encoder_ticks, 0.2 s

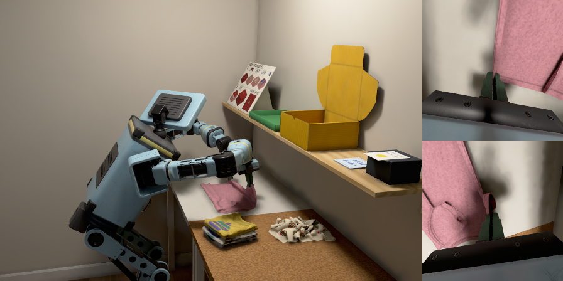R joints 138 31 -97 94 -89 84 -28, 589 -145 895, 20 0 -98, 98 1 20, 3. L joints 138 27 -105 99 90 -76 -19, 561 105 846, 20 0 -98, -98 1 -20, 5. Torso joints 296. Base. Camera -100 -1978 1636, 24 94 -25, 97 -25 1
3613,2406,944,3114,1036,3002,1727,3,3621,2355,852,3172,3075,1183,1828,5,296,0,0,2048

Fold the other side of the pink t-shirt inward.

3627,2442,947,3210,1011,2999,1789,5,3630,2370,849,3223,3043,1193,1872,6,296,0,0,2048
